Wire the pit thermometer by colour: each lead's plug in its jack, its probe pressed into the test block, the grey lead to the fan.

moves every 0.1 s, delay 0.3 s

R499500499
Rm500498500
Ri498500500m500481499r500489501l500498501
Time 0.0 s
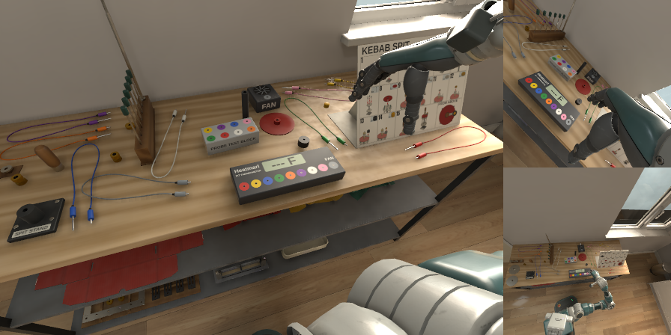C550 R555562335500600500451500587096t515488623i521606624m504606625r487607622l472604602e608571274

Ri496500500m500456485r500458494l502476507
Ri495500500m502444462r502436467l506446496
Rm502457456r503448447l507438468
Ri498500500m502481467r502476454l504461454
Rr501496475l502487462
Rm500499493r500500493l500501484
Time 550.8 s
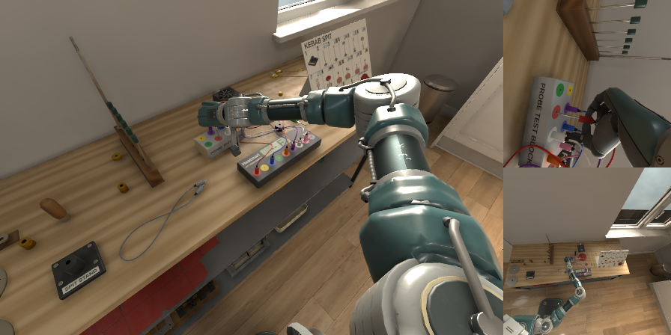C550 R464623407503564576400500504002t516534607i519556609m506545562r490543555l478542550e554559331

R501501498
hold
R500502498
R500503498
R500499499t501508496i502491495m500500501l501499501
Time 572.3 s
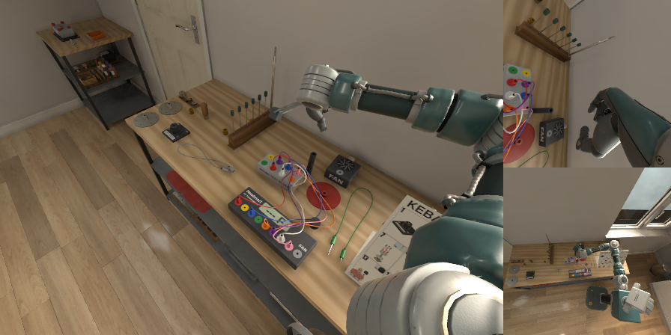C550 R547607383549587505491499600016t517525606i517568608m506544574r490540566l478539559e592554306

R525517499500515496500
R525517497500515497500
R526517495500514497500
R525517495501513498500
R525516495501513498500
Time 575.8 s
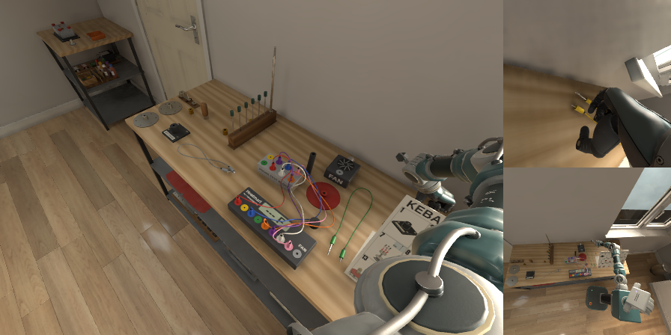C550 R643674347502597478599501512016t517525606i517568608m506544574r490540566l478539559e596565300

R508503494503497500500
R505501496502498500500
hold
hold
R498499498
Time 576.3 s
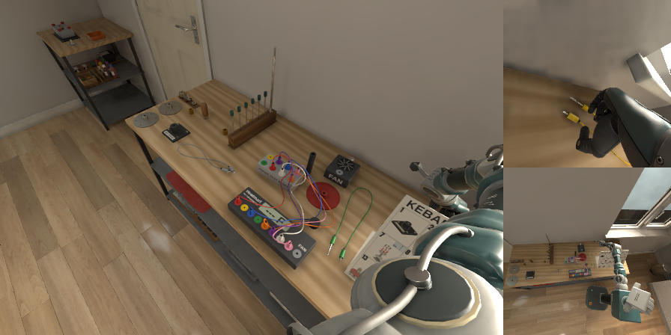C550 R651677343503599486598500520016t517525606i517568608m506544574r490540566l478539559e597565298

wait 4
R497498498
hold
hold
hold
R499501500501499500500
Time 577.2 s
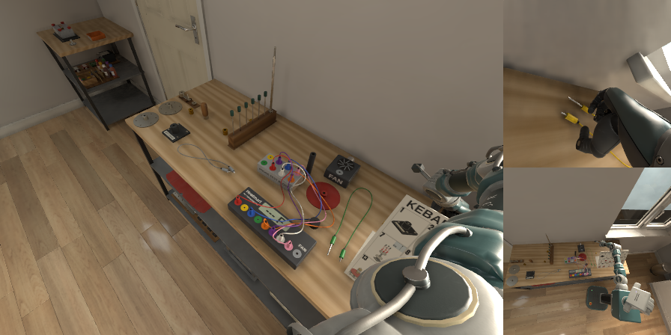C550 R652678343503599486598500520016t517525606i517568608m506544574r490540566l478539559e597565298

R499505502501498500500
R498509504500497500500
R498512504500496500500
R499510502
R499507500
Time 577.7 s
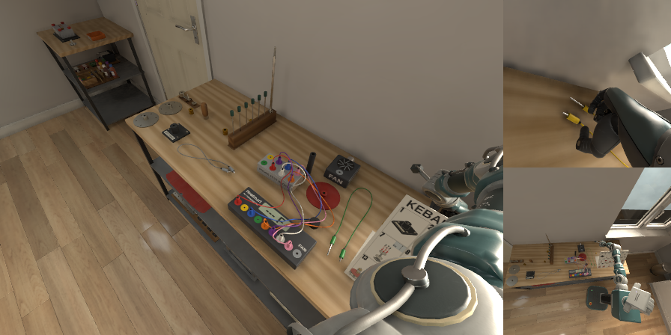C550 R652680344503599487597500523016t517525606i517568608m506544574r490540566l478539559e596567299

hold
hold
R498498498
hold
hold
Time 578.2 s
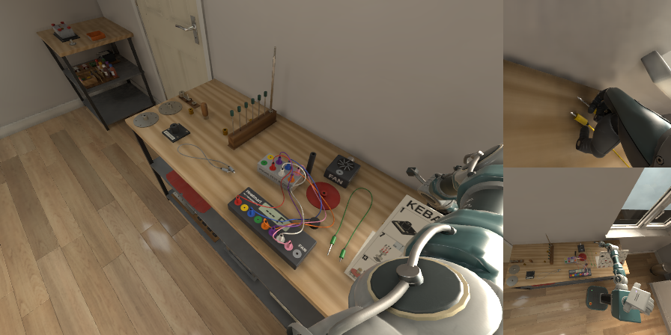C550 R652683345503599487597500525016t517525606i517568608m506544574r490540566l478539559e594571301

R498499498
R498501498
R498502498
R498503499
R498504499
R498505498500499500500
R498504498
R498504498
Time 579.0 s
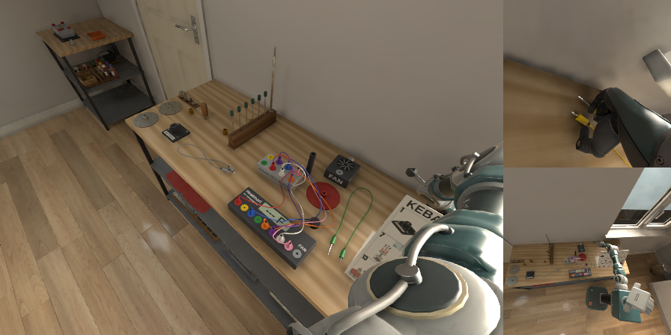C550 R652685345503599487597500525016t517525606i517568608m506544574r490540566l478539559e593572301

R498505498
R498504498
R497504498
R497498498i500500501
hold
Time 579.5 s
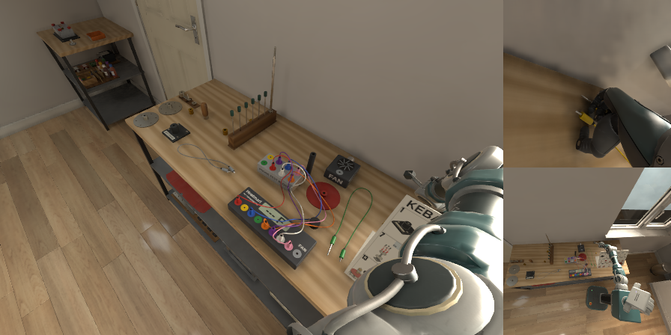C550 R652688345503599487597500526016t517525606i517568607m506544574r490540566l478539559e592576302

R498498498t500500501
hold
hold
hold
hold
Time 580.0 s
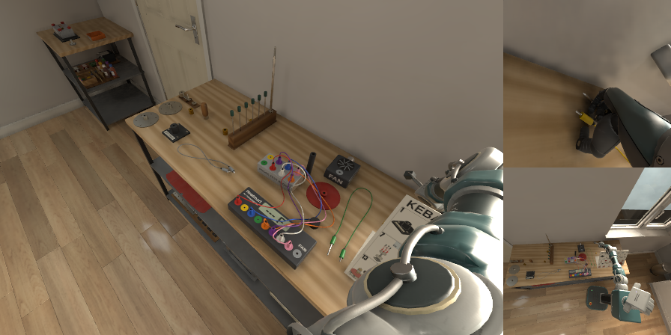C550 R652688345503599487597500526015t517525606i517568607m506544574r490540566l478539559e592576302

hold
hold
Rt500505500i500495501
R498500498
hold
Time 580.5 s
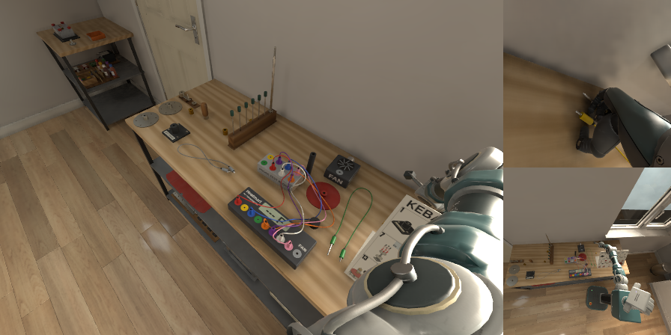C550 R652688345503599487597500526015t517526607i517568607m506544574r490540566l478539559e592576302

R497500498t500502500i501495500
R496499498t500501500i501495500
Rt500502500i500495500
Rt500503499i500495500
Rt500503499i500495500
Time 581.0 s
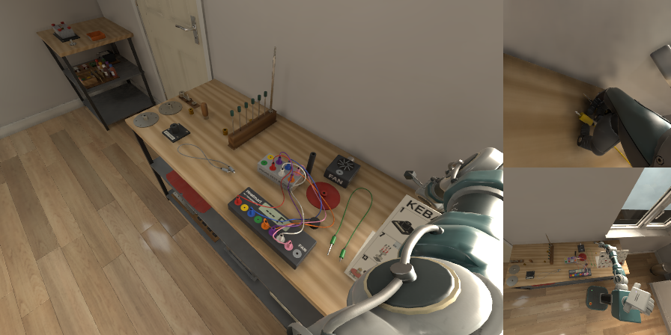C550 R653688345504599487597500526007t517531607i518562608m506544574r490540566l478539559e592576302

Rt500503500
Rt501501499i501498499r500500499
Rt501507496i501493496m500500498r500500497l501500498
Rt502513492i503488492m501500497
Rt502514492i503487492r500500497l501500497
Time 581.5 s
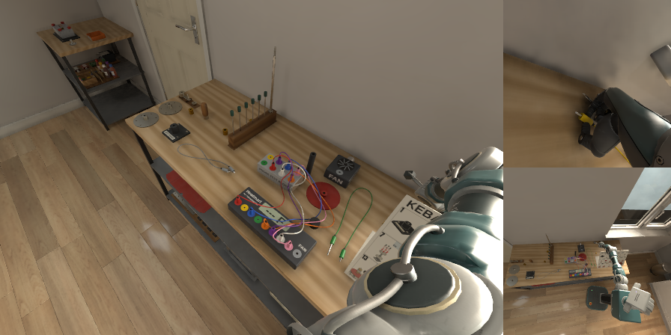C550 R652688345504599487597500526002t517533607i518558608m506544574r490540566l478539559e592576302

Rt502514493i503486492m500500497r500500497
Rm500500497r500500497l500500498
Rm500500497r500500497l500500498
Rm500500497r500500497l500500498
R498498498
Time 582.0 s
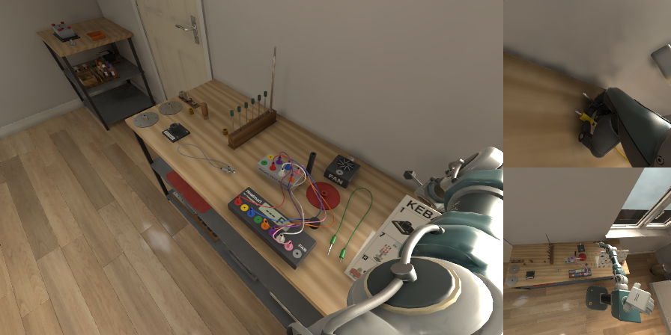C550 R652688345503599487597500526000t518535605i519557607m506544570r490540562l479540556e592576302

R498497498m500500497r500501497l500501498
R498494498
R496488498i503486491m500500497l500501498
R495482498499500499500m500501498r499501498
R492474498498500498500
R489467499497500497500
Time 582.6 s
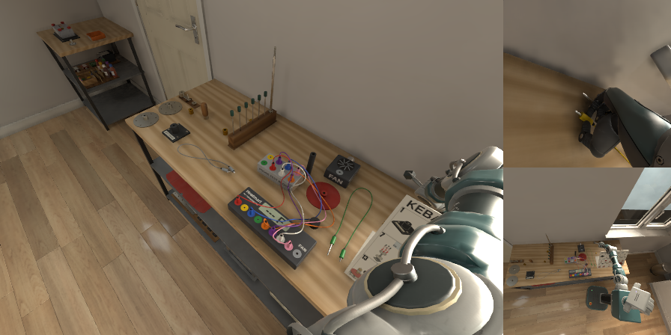C550 R652687345503599487597500526000t518535605i519557607m507544565r490541558l479540553e592575302

R485458501497500497500t501513494m500501499r500502499l500501499
R483453501497499497500
R485457501497499497500
R487464501497499497500
R488470501497500498500
